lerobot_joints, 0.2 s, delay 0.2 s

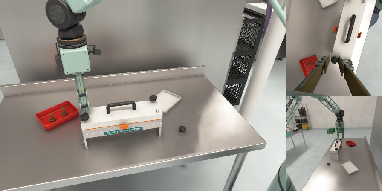R joints 32 38 88 0 54 143, 740 -448 1012, 0 0 -100, -8 100 0, 38. Torso joints 80. Base. Camera 674 234 1505, -19 -80 -57, -97 23 1
{"j1.pos": 32.2, "j2.pos": 38.0, "j3.pos": 88.3, "j4.pos": -0.1, "j5.pos": 53.9, "j6.pos": 143.0, "grip.pos": 21, "t1.pos": 80.4, "forward.pos": 0.0, "left.pos": 0.0, "turn_left.pos": 0.0}

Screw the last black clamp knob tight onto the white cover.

{"j1.pos": 32.2, "j2.pos": 37.5, "j3.pos": 87.9, "j4.pos": -0.1, "j5.pos": 54.8, "j6.pos": 142.7, "grip.pos": 26, "t1.pos": 80.4, "forward.pos": -0.1, "left.pos": 0.0, "turn_left.pos": 0.0}
